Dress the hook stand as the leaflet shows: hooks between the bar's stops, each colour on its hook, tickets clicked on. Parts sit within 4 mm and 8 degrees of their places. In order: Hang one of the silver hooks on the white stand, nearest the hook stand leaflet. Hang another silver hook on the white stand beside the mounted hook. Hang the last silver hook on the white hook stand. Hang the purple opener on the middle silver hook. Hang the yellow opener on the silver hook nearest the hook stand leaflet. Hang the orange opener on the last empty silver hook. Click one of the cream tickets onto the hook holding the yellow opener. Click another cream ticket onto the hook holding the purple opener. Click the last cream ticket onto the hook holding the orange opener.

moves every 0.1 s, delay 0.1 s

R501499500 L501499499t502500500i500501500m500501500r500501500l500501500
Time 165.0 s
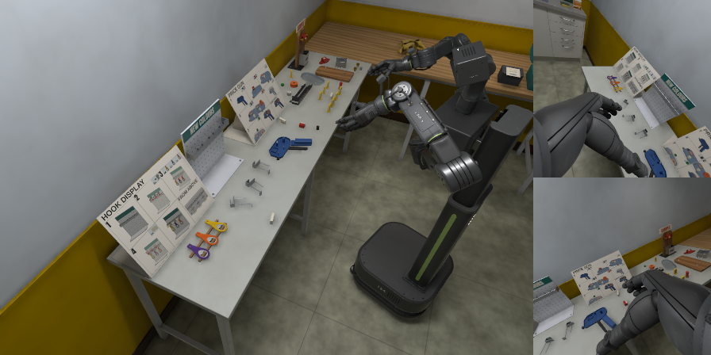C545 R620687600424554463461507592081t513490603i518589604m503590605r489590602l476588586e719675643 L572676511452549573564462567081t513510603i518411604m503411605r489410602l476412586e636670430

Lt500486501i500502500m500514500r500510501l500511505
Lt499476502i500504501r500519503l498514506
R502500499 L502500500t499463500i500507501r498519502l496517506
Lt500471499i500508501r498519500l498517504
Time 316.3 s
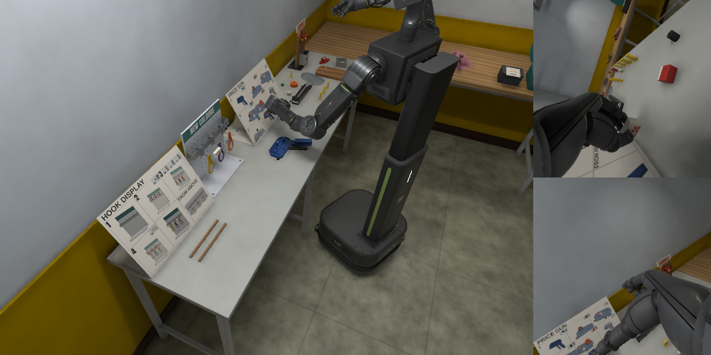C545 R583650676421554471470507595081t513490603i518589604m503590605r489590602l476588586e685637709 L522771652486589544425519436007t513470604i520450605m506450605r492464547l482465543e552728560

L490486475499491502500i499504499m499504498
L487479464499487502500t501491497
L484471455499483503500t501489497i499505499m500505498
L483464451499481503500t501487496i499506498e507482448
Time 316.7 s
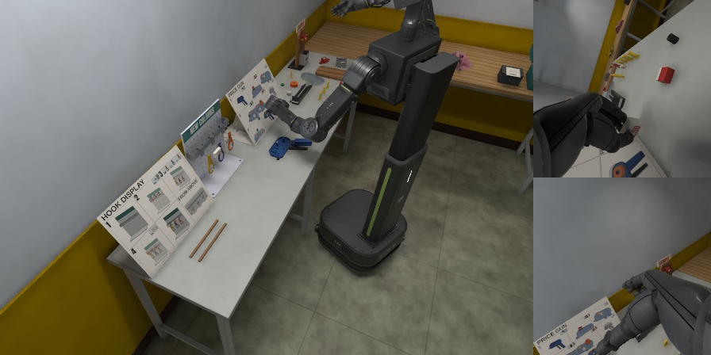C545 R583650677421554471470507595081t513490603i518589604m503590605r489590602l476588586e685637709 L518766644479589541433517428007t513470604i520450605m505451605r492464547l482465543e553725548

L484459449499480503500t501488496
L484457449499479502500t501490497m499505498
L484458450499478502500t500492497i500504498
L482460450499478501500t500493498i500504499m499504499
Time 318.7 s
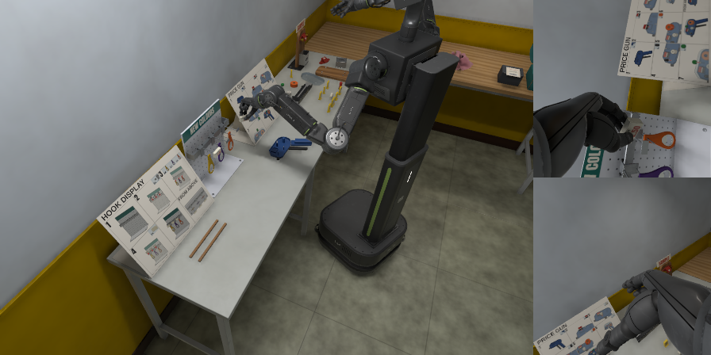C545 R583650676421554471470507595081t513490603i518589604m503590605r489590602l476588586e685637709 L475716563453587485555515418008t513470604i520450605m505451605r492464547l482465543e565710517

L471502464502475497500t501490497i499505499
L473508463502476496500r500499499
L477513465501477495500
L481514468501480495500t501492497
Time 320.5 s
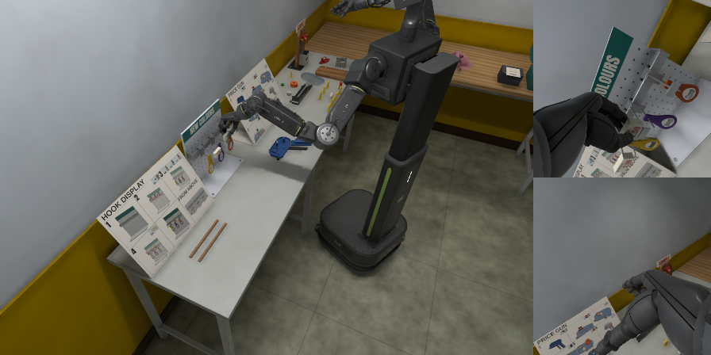C545 R583650676421554471470507595081t513490603i518589604m503590605r489590602l476588586e685637709 L460722542472591469587511452008t513470604i520450606m505450605r492465549l482465544e558708520

L502501499501499500500
L502504499501498500500
L502507499
L501508500501499500500
L501509500
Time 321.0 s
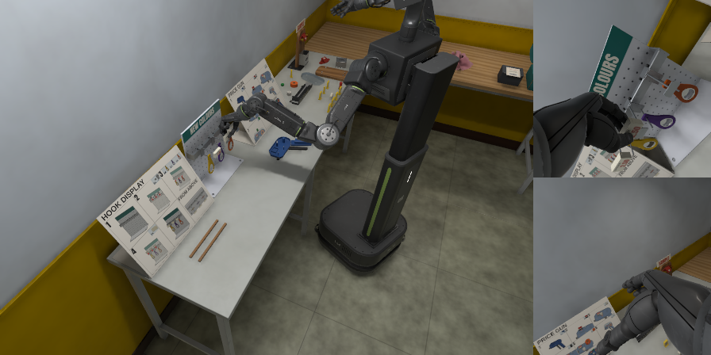C545 R583650676421554471470507595081t513490603i518589604m503590605r489590602l476588586e685637709 L460724542473591469588511454008t513470604i520450606m505450605r492465549l482465544e559709521

L501510500
L501510500
L501509500
hold
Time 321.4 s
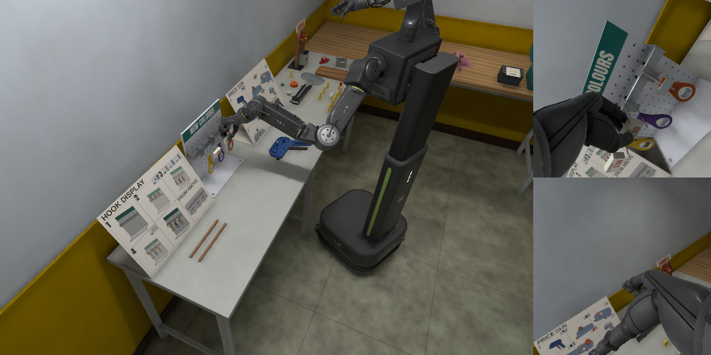C545 R583650676421554471470507595081t513490603i518589604m503590605r489590602l476588586e685637709 L460727542473592470588511454008t513470604i520450606m505450605r492465549l482465544e560710521

hold
Lt502493498
hold
hold
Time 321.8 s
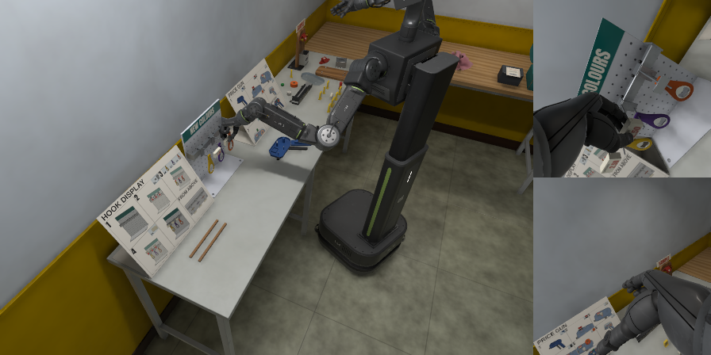C545 R583650676421554471470507595081t513490603i518589604m503590605r489590602l476588586e685637709 L460728542473592470588511454008t513470604i520450606m505450605r492465549l482465544e560711521

Lt502483494i498509497m500508497
Lt504470485i497516493m499515493
L502500500t506460474i496521489m498520488r499500499
Ll500500499
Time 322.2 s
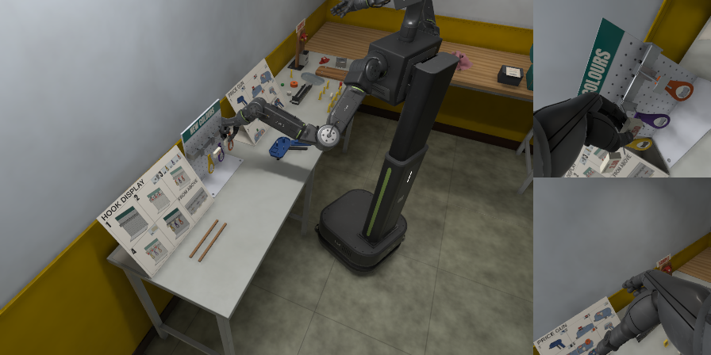C545 R583650676421554471470507595081t513490603i518589604m503590605r489590602l476588586e685637709 L460728542473592470588511454005t513469604i519451605m505452605r492465549l482465544e560711521

Li496521489m499520488r500499498
L501500500t506461474
L501501500
L501504500
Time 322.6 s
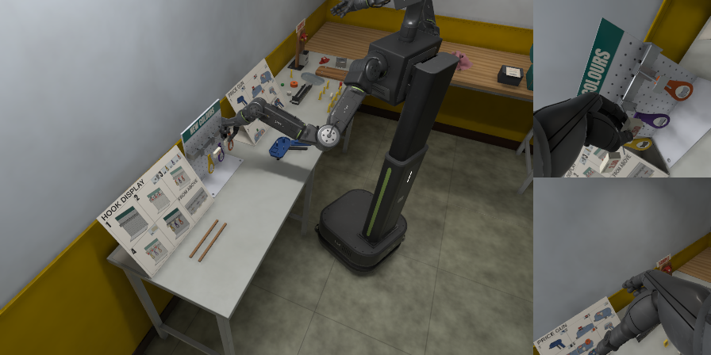C545 R583650676421554471470507595081t513490603i518589604m503590605r489590602l476588586e685637709 L460729542473591470588511454005t513469604i520452605m505452605r492464547l481465543e560711521

L501506500
L501508500
L501510500
L500512500
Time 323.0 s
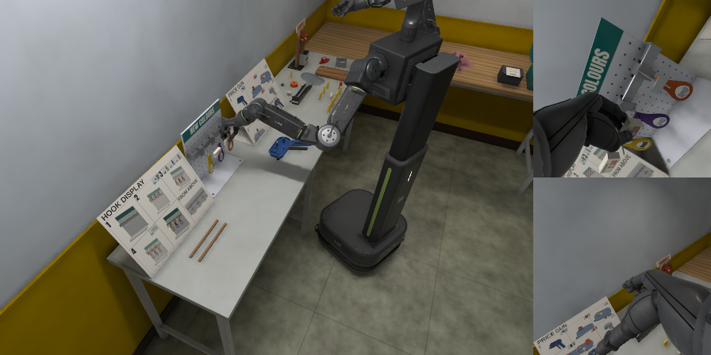C545 R583650676421554471470507595081t513490603i518589604m503590605r489590602l476588586e685637710 L460729542472591470588512454005t512469604i520452605m505452605r492464547l481465543e560711521

L500513499
hold
hold
L500509499
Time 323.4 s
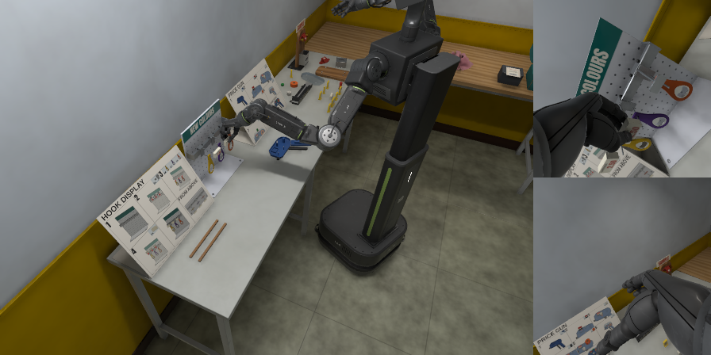C545 R584650676421554471470507595081t513490603i518589604m503590605r489590602l476588586e685637710 L460730542472591470588512454004t512468604i520452605m505451605r492464547l481465543e560711521

L500506499
L500501499
L500496499
L501493499
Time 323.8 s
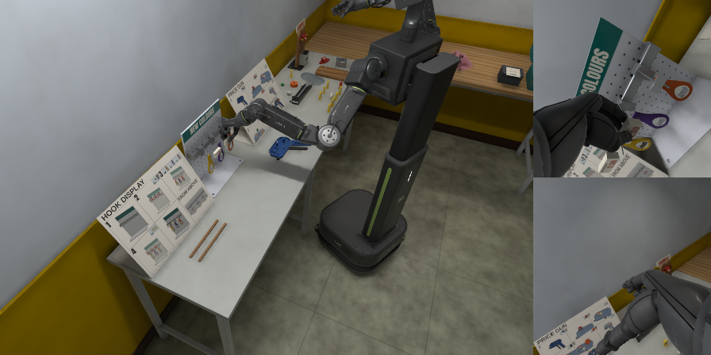C545 R583650676421554471470507595081t513490603i518589604m503590605r489590602l476588586e685637709 L460729542473591470588511454005t512469604i521452605m505452605r492464547l481465543e560711521

L501492500
L502493500
hold
hold
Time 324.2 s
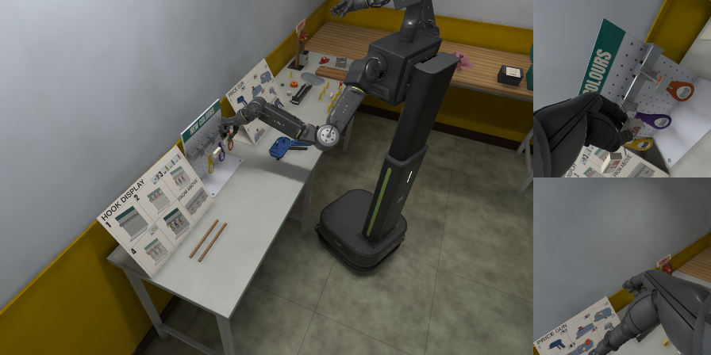C545 R583650676421554471470507595081t513490603i518589604m503590605r489590602l476588586e685637709 L460728542473592470588511454005t513469604i521452605m505451605r492464547l481465543e560711521

hold
hold
L502500500
L502501500
L502502500t505461474
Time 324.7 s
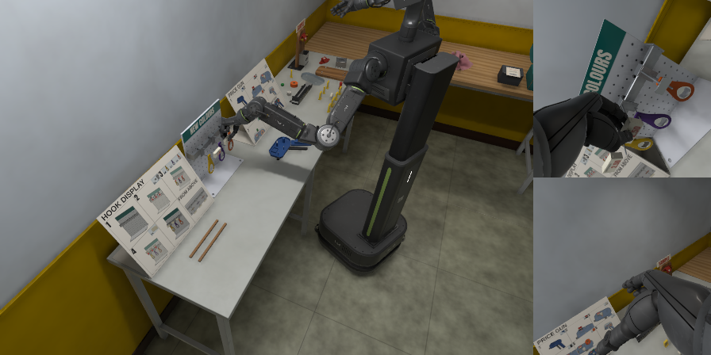C545 R583650676421554471470507595081t513490603i518589604m503590605r489590602l476588586e685637709 L460728542473592470588511454005t513469604i521452605m505451605r492464547l481465543e560711521

L501502500
hold
hold
L502500500
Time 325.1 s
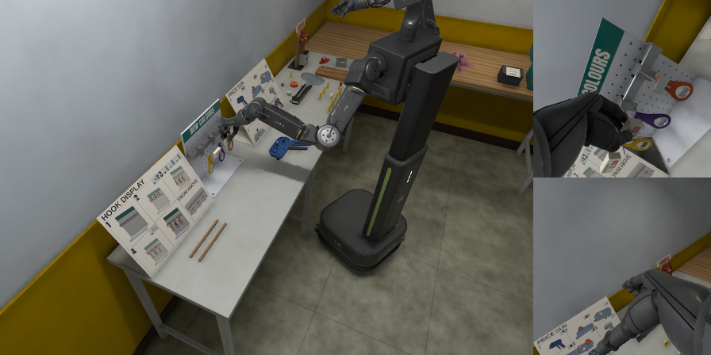C545 R583650676421554471470507595081t513490603i518589604m503590605r489590602l476588586e685637709 L460729542473592470588511454005t513469604i521452605m505451605r492464547l481465543e560711521

hold
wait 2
Lt502478490i497511496m499511494
Lt499500500i500501500m500501500
Lt500501500i500499500m500499500
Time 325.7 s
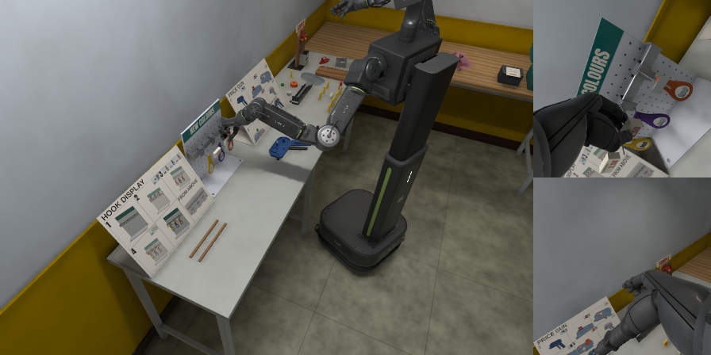C545 R583650676421554471470507595081t513490603i518589604m503590605r489590602l476588586e685637709 L460729542473592470588511454006t513469604i520451605m505451605r492464547l481465543e560711521

Lt500501500i501499500m500499500
Lt500501499i500498499m500498499
Lt500502500i500497500m500497500
Lt500509500i500491500m500492500r500502502l500500501
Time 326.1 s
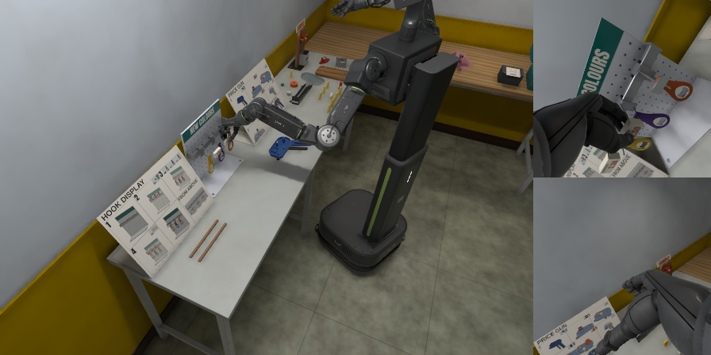C545 R583650676421554471470507595081t513490603i518589604m503590605r489590602l476588586e685637709 L460729542473592470588511454011t513472604i521449605m505449605r492464547l481465543e560711521

Lt500513500i500488500m500489500r500501503l501502503
Lt500510500i499491500r500502506l501502504
Li499496500l500501502
Lr500500503l500500502
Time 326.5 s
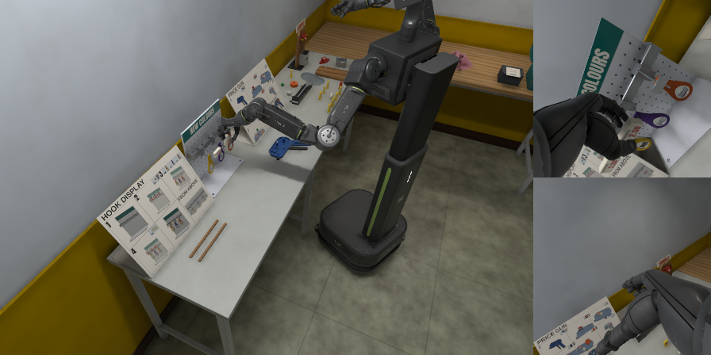C545 R583650676421554471470507595081t513490603i518589604m503590605r489590602l476588586e685637709 L460729542473592470588511454033t513483604i520438605m505438605r492466552l482467547e560711521

Lr500500502
L502496500r500500502l501501502
L504492502l500500501
L509484503l500500502
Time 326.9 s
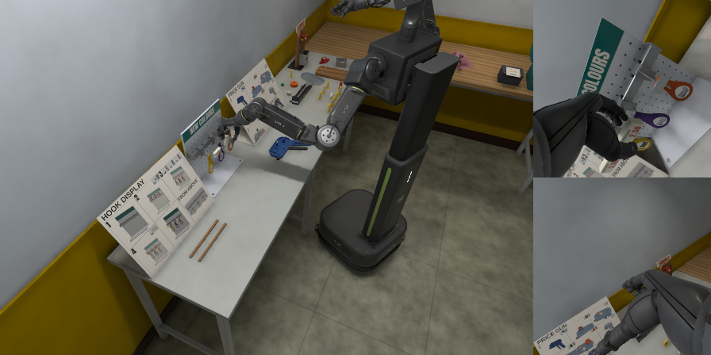C545 R583650676421554471470507595081t513490603i518589604m503590605r489590602l476588586e685637709 L460728542473592470588511454035t512484604i520437605m505437605r492466555l482468549e560711521

L517477503
L522474501e507494489
L524476499e510490485
L519483498e509488485
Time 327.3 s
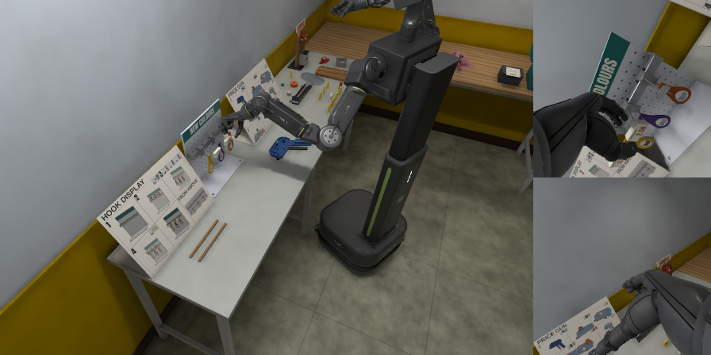C545 R583650676421554471470507595081t513490603i518589604m503590605r489590602l476588586e685637709 L466721543473591470588511454035t513484604i520437605m505437605r492466555l482467550e562710518

L512490499
hold
hold
hold
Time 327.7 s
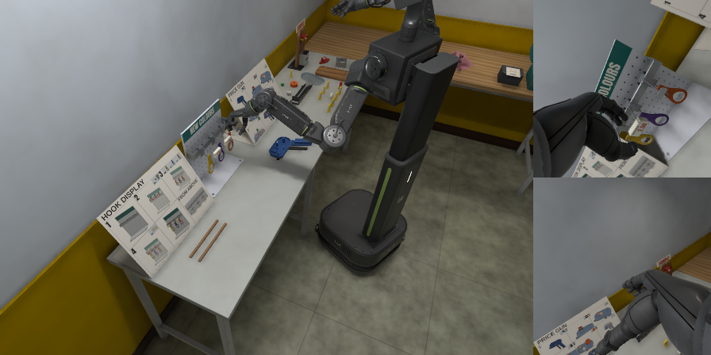C545 R583650676421554471470507595081t513490603i518589604m503590605r489590602l476588586e685637710 L469718543473591470588511454035t513484604i520437605m505437605r492466555l482467550e564708516

hold
L502499499
Lt500503501i500496501m500504498
Lt500510502i498487502m499515489
Lt500519501i496479500m499525473
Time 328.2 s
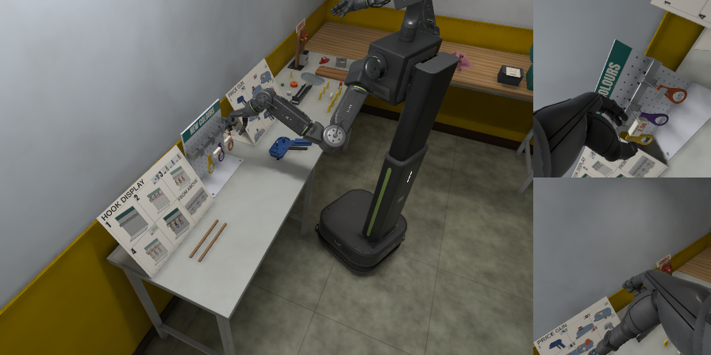C545 R583650676421554471470507595081t513490603i518589604m503590605r489590602l476588586e685637709 L469718542473592470588511454036t512486605i520435606m505440604r492466555l482467550e564708516

Lt500522498i495479497m500520466
Li495487496m501510471
Lm501502487
Lm500501495
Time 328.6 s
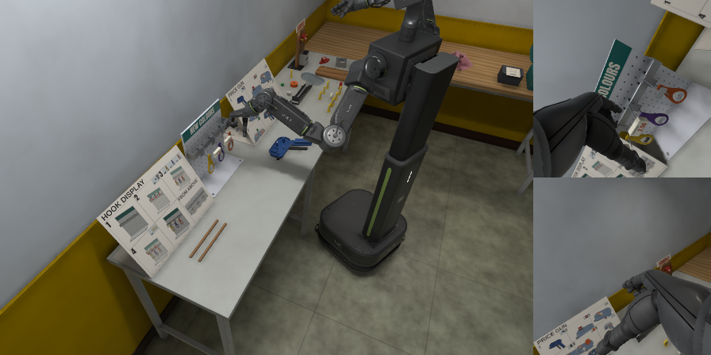C545 R583650676421554471470507595081t513490603i518589604m503590605r489590602l476588586e685637709 L469718542473592470588511454057t512508604i514414605m505463567r492466555l482467550e564708516

Lm500500497
hold
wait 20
L505500506501501500500t500491501i499506500e502496496
L510501514502503501500t500486501i499511500e505493492
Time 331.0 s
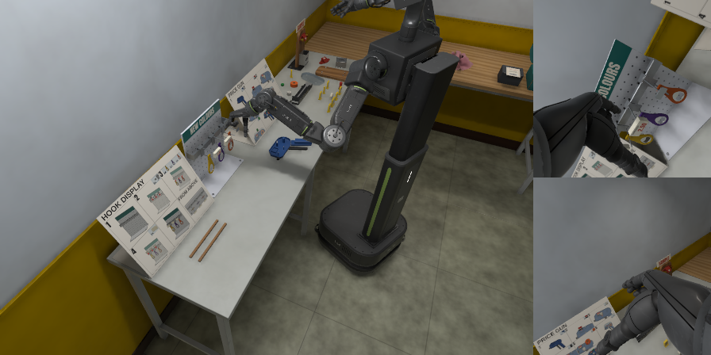C545 R583650676421554471470507595081t513490603i518589604m503590605r489590602l476588586e685637709 L469718543473592470588511454058t512510603i513415605m505464563r492466555l482467550e564707516

L518502527504507501500t500487503i500509502m500500499e509497492
L526503538506510501500t500499500i500496499
L533503548508513501500t500499500i500498499
L537504554509514502500t500502499i500498499
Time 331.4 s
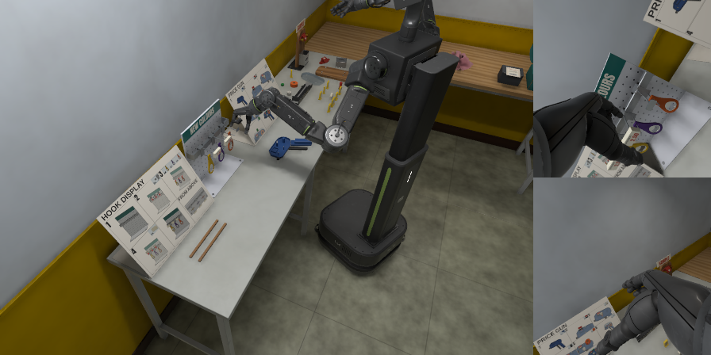C545 R583650676421554471470507595081t513490603i518589604m503590605r489590602l476588586e685637709 L474720552470592477584514448044t513498606i512421607m505463562r492466555l482467550e567708514

L539504557510515501500t500499499i500501499m500500501
L540504558510515501500t500498499i500502499
L541504558510515500500
L541505559509516500500t500495500i500504500
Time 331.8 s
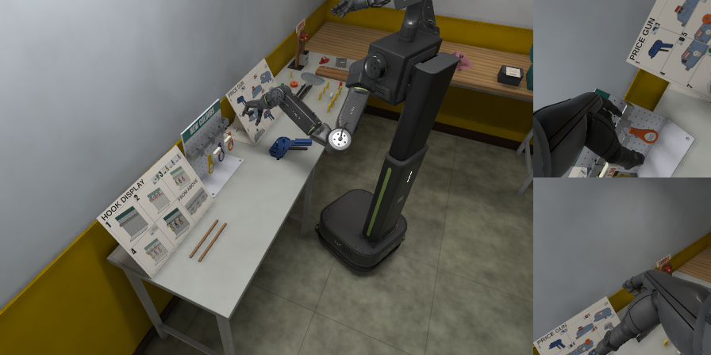C545 R583650676421554471470507595081t513490603i518589604m503590605r489590602l476588586e685637709 L486721572465593491574522437041t513497604i512423605m505464563r492466555l482467550e571713516

L541506559509516499500t501478498i501521499m500500498r500500498l500500499e502508506
L540506558509516499500t500501500i500501500m500500499r499500500l501500500
L541508558508515498500t500506500r500500501
L541510557508515497500m500500501l500500501
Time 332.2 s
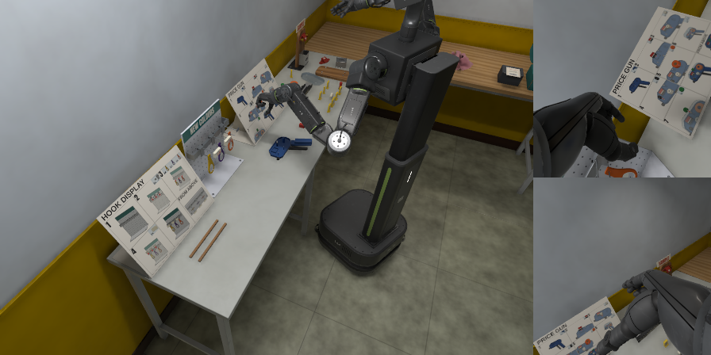C545 R583650676421554471470507595081t513490603i518589604m503590605r489590602l476588586e685637709 L499723592465594506562528427028t513488604i513432605m505463562r491466555l482467550e572716518

L542511557507516497500
L542513556507516496500
L543515555506516495500
L543516554505516495500
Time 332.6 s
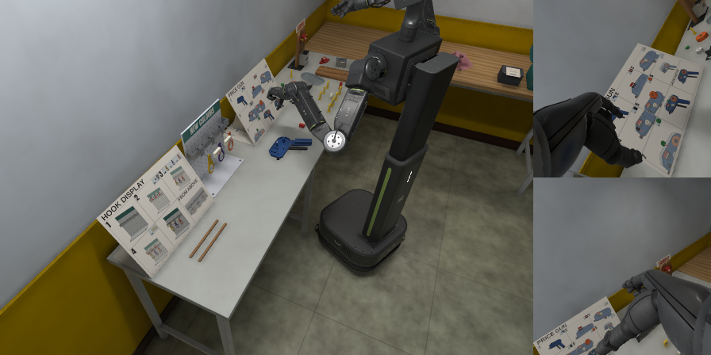C545 R583650676421554471470507595081t513490603i518589604m503590605r489590602l476588586e685637709 L513728612471594519550532419039t513496604i512425605m505463562r492466556l482467550e569719523

L544518554504516494500
L544519553504516494500
L544520552503516494500
L544520552502516494500
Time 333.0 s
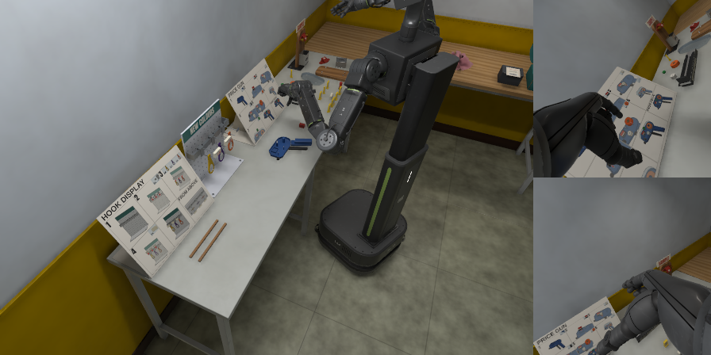C545 R583650676421554471470507595081t513490603i518589604m503590605r489590602l476588586e685637709 L527734631481594527537533413039t513496604i512425605m505463562r492466556l482467550e565724532

L544521552502516495500
L544521552501516495500
L544520553501516495500e500521547
L544520553500515496500
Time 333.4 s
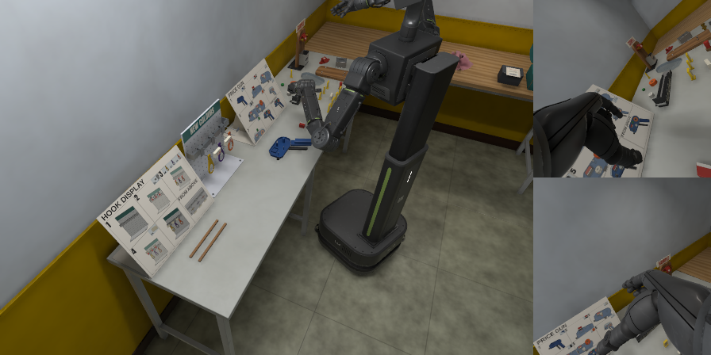C545 R583650676421554471470507595081t513490603i518589604m503590605r489590602l476588586e685637709 L541742648492595531523532408039t513496604i512425605m505463562r492466556l482467550e563731546

L544519554500515497500
L544519554499515497500
L544518555499515497500
L544518555499515498500
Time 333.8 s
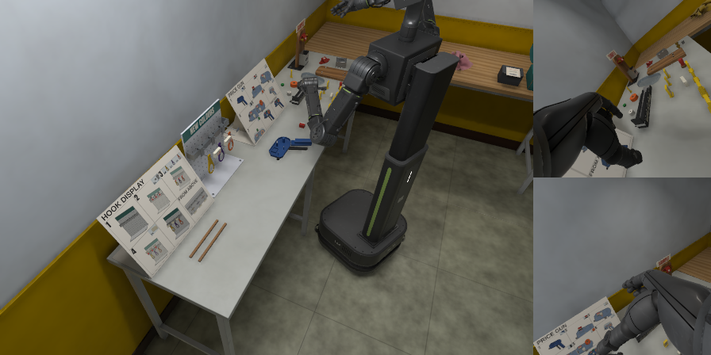C545 R583650677421554471470507595081t513490603i518589604m503590605r489590602l476588586e685637709 L555749667501595530508530405039t513496604i512425605m505463562r492466556l482467550e564736563

L544518555499514499500
L544518554499513499500
L544519553498513500500
L545519553498512500500e510495556
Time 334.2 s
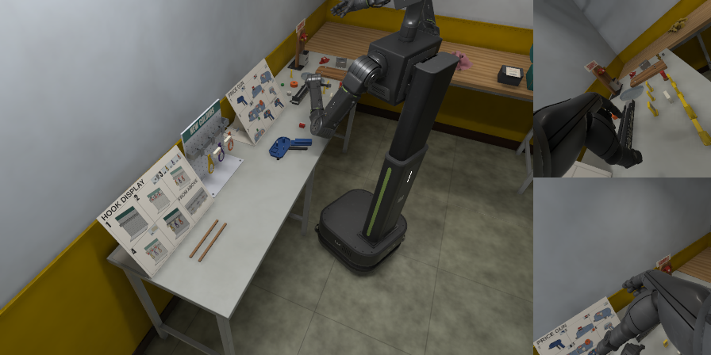C545 R583650677421554471470507595081t513490603i518589604m503590605r489590602l476588586e685637709 L570755685508596528494528404039t513496604i512425605m505463562r492466556l482467550e567738581

L546520552497512501500e502487557
L546521550497511502500e501482557
L544521546497510502500e507482554
L541519540497509503500
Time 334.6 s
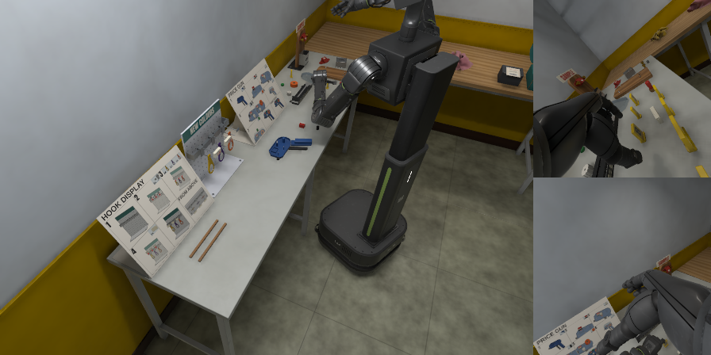C545 R583650677421554471470507595081t513490603i518589604m503590605r489590602l476588586e685637709 L585763703511597523481524405039t513496604i512425605m505463562r492466556l482467550e568733600

L533515530498508503500
L525510521499506502500
L514505511
hold
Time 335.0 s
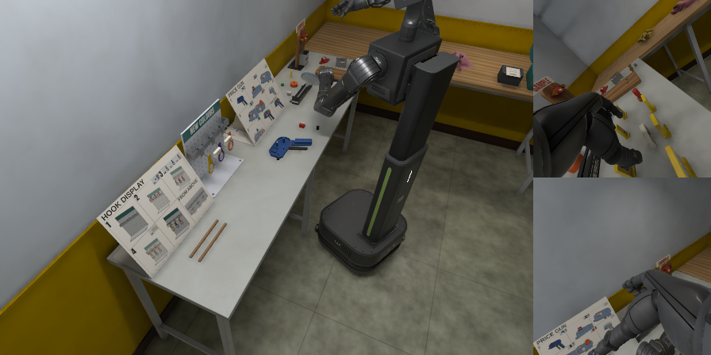C545 R583650677421554471470507595081t513490603i518589604m503590605r489590602l476588586e685637709 L595768713510598519472521406039t513496604i512425605m505463562r492466556l482467550e573730610

L502500500500500501500
hold
hold
L500499499
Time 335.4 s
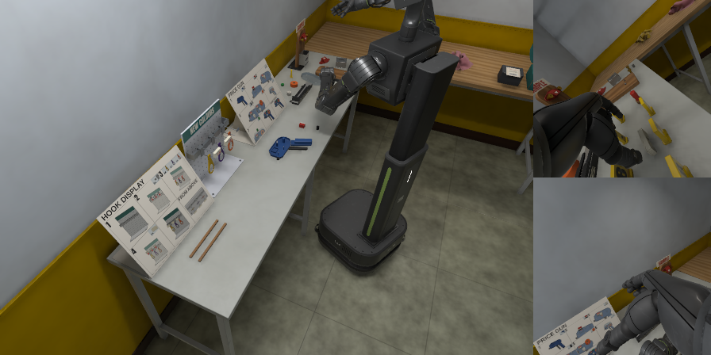C545 R583650677421554471470507595081t513490603i518589604m503590605r489590602l476588586e685637709 L596768714509598519471521406039t513496604i512425605m505463562r492466556l482467550e573730611

hold
hold
L498499498
hold
hold
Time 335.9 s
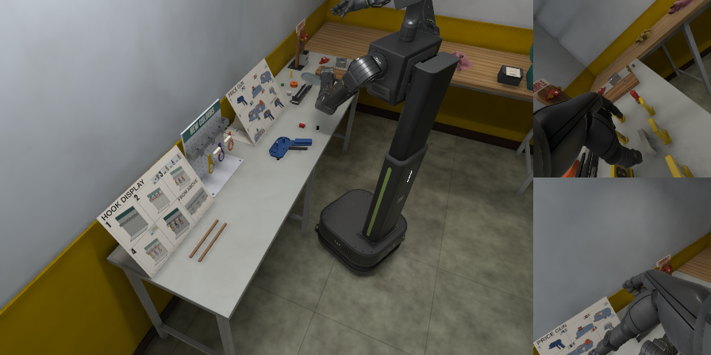C545 R583650677421554471470507595081t513490603i518589604m503590605r489590602l476588586e685637709 L596768714509598519471521406039t513496604i512425605m505463562r492466556l482467550e573729611

hold
hold
L501504500498500501500
L503509501496501502500
L506516504494501504500e504491516
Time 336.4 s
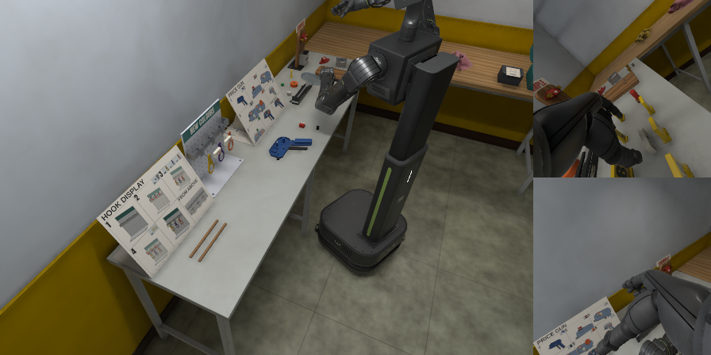C545 R583650677421554471470507595081t513490603i518589604m503590605r489590602l476588586e685637709 L596770714508598517471519406039t513496604i512425605m505463562r492466556l482467550e573729612

L507521505492501505500e504487520
L506523505493500505500e502485520
L504522503e501487517
L501520501e500490511
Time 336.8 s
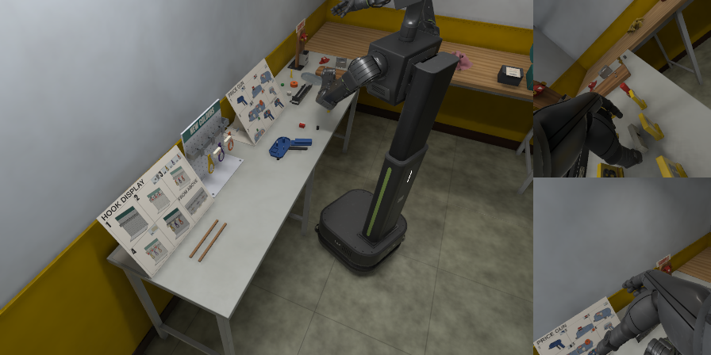C545 R583650677421554471470507595081t513490603i518589604m503590605r489590602l476588586e685637709 L598777716504600509470510405039t513496604i512425605m505463562r492466556l482467550e574725618

L500517500e501493508
L500512500e500495507
L500508499e500496505
L500503499500500500500e499497504
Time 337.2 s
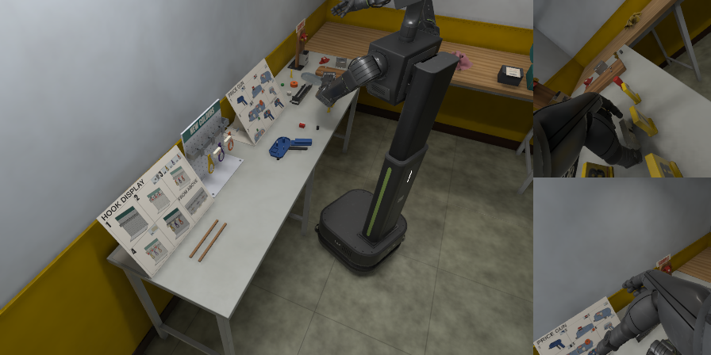C545 R583650677421554471470507595081t513490603i518589604m503590605r489590602l476588586e685637709 L598782717503600509470509405039t513496604i512425605m505463562r492466556l482467550e574723620

hold
hold
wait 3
Lt500494500i500506500
hold
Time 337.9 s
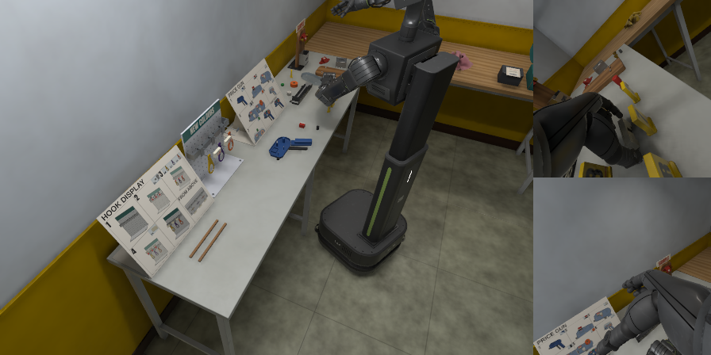C545 R583650677421554471470507595081t513490603i518589604m503590605r489590602l476588586e685637709 L598783717503600508469509405039t513496604i512426605m505463562r492466556l482467550e574723620

Li500505500
Lt500496500i500505500
Lt500496500
Lt500496500i500503500
